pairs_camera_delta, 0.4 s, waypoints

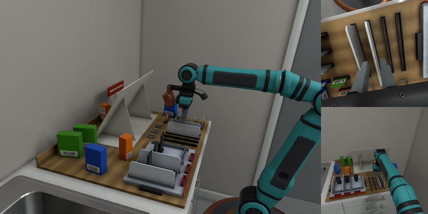R 114 58 1125, -6 93 36, -29 33 -90, 22. Base. Camera 554, 6 -93 -36

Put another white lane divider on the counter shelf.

position x=-2 y=+40 z=+15 rotation rx=+0.1 ry=+0.3 rz=+0.4 | base forward=+0 left=+0 turn_left=+0.0
